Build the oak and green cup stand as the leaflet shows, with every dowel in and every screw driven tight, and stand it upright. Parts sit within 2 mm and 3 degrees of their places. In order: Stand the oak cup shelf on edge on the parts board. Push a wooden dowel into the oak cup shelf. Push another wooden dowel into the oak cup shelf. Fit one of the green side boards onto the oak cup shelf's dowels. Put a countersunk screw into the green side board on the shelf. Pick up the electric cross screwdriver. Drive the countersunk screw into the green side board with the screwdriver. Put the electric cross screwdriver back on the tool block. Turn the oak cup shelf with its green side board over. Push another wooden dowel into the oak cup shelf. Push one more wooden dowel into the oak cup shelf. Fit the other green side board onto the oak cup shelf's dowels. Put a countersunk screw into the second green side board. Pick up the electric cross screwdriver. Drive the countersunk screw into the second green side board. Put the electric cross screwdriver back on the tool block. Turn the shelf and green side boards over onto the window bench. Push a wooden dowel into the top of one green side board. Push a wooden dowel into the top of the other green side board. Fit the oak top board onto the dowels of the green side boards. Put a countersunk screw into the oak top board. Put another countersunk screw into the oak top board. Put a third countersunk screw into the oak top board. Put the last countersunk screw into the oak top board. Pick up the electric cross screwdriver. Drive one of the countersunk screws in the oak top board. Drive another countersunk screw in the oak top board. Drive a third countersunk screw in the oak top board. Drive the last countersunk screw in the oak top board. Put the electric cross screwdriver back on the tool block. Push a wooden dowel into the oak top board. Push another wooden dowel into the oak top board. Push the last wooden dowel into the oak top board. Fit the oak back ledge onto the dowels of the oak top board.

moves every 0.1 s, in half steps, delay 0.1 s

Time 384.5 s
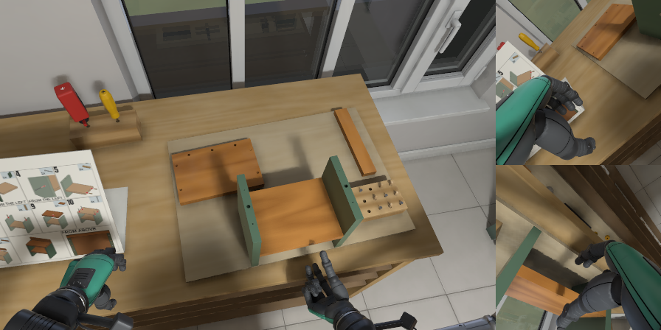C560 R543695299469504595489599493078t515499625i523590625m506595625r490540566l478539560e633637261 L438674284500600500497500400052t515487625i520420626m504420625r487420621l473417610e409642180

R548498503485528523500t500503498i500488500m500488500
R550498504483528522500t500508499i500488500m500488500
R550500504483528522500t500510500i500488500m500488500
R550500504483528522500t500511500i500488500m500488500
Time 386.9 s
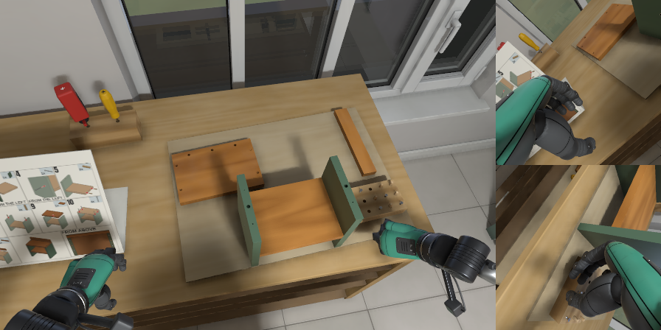C560 R589696317534578552406533513016t515531624i524563626m506562626r490540567l479539560e656635235 L438674284500600500497500400052t515487625i520420626m504420625r487420621l473417610e409642180

R499500542483526522500
R499500542483526522500
R499498542486528522500
R499498542486528522500
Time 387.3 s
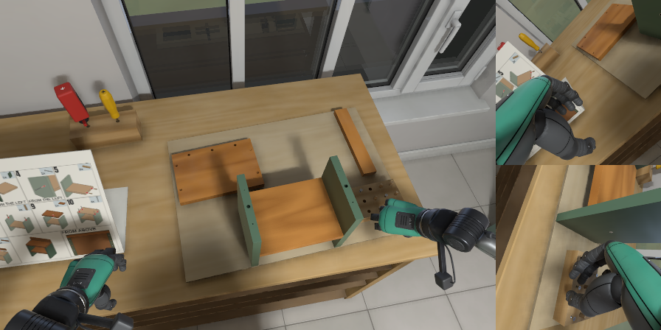C560 R589696325529589535406520528016t515531624i524563626m506562626r490540567l479539560e652633241 L438674284500600500497500400052t515487625i520420626m504420625r487420621l473417610e409642180

R499500542485528523500
R499498542485528523500
R500500543486528522500
R500500543486526522500
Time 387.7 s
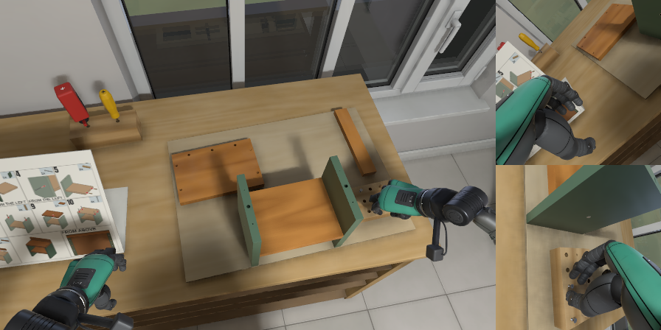C560 R588696333519596519411509545016t515531624i524563626m506562626r490540567l479539560e648634247 L438674284500600500497500400052t515487625i520420626m504420625r487420621l473417610e409642180

R500500543485526523500
R501500542483528522500
R501500539484526521500
R501500524491516513500
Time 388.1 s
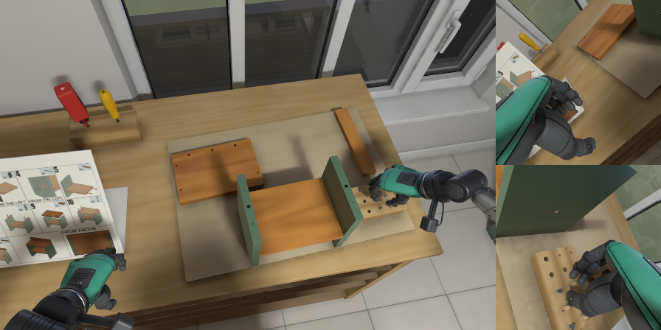C560 R587697341507600506419502559016t515531624i524563626m506562626r490540567l479539560e643635253 L438674284500600500497500400052t515487625i520420626m504420625r487420621l473417610e409642180

hold
hold
hold
R499516502
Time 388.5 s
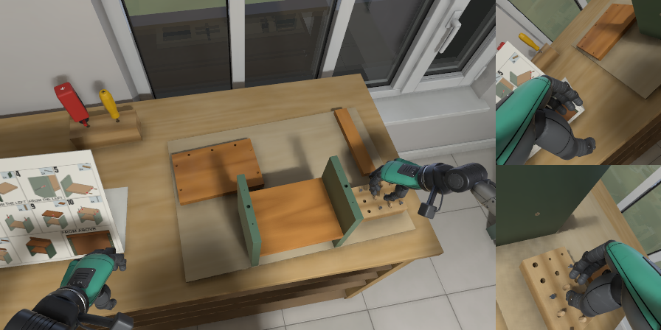C560 R587697345500600500425500567016t515531624i524563626m506562626r490540567l479539560e641636255 L438674284500600500497500400052t515487625i520420626m504420625r487420621l473417610e409642180

R497532505e491506511
R497538505e491504506
R498528503
R500516500
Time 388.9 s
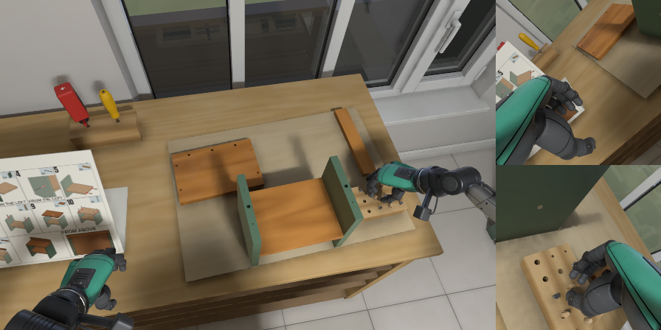C560 R587702346500600500425500567016t515531624i524563626m506562626r490540567l479539560e639637256 L438674284500600500497500400052t515487625i520420626m504420625r487420621l473417610e409642180

hold
hold
Rt500503500i500497500m500497500
Rt500505500i500495500m500494500
